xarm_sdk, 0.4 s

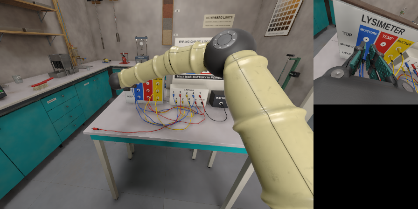R 918 252 1056, 93 -6 -36, -6 -100 1, 12. Base. Camera 142 9 1318, 88 9 -47, 10 -99 0
arm.set_servo_cartesian([918.4, 251.8, 1055.6, 178.6, -69.0, -2.2])
arm.set_gripper_position(89)
base.move(0.0, 0.0, 0.0)

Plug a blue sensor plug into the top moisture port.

arm.set_servo_cartesian([922.6, 252.1, 1052.5, 178.4, -69.1, -2.0])
arm.set_gripper_position(0)
base.move(0.1, 0.0, 0.0)
